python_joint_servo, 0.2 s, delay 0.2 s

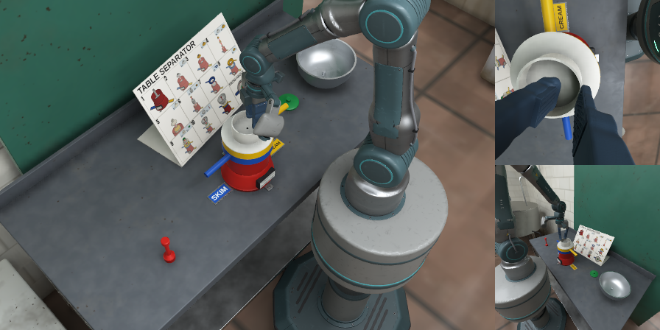R joints 1 4 133 1 42 -55, 387 0 273, 1 1 -100, -81 59 0, 21. Torso joints 223. Base. Camera -68 836 1442, 29 -49 -82, -87 -50 0
arm.servo_j([0.012, 0.077, 2.321, 0.022, 0.734, -0.964])
arm.gripper.move(0.021)
torso.move(0.223)
base.move(0.000, 0.000, 0.000)

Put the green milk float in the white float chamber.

arm.servo_j([0.263, 0.190, 2.197, 0.026, 0.830, -1.396])
